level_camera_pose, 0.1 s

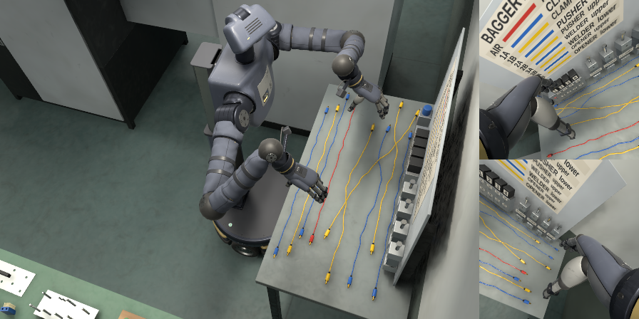R 76 1301 766, 0 100 0, 94 0 -34, 96, tips 15 -12 123, 21 106 124, 4 106 125, -13 107 122, -28 104 102. L 320 1321 1083, 0 100 0, -94 0 34, 96, tips 15 12 123, 21 -106 124, 4 -106 125, -13 -107 122, -28 -104 102. Base. Camera 1689, -9 82 56, 99 11 0
R519825442500600500594500466096t500500500i500500500m500500500r500500500l500500500 L580830521500600500406500534096t500500500i500500500m500500500r500500500l500500500 B500500500

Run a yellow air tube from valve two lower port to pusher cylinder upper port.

R519828441 L580833521
